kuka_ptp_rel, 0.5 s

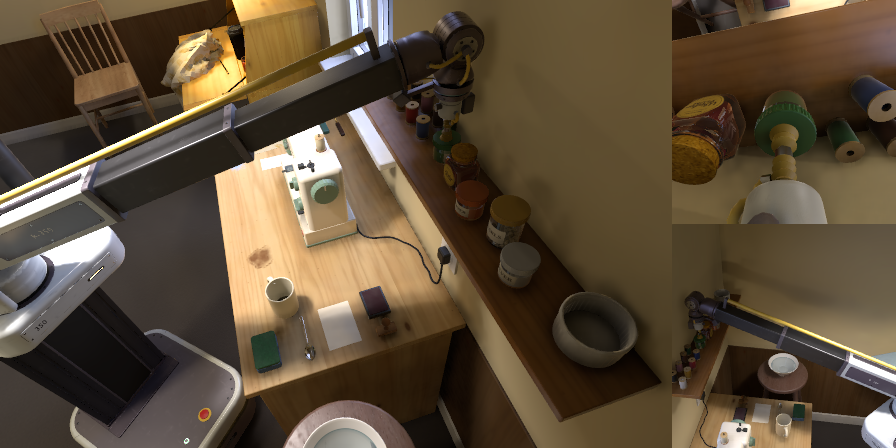R joints -37 105 257 268 0 -105 -12, 825 583 51, 0 0 -100, -75 66 0, 0. Torso joints 701. Camera 1003 -78 560, -39 55 -74, 87 48 -10

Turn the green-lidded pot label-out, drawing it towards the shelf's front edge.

PTP_REL {A1 0.13, A2 0.82, A3 -4.1, A4 -4.3, A5 -0.03, A6 -0.96, A7 7.80}
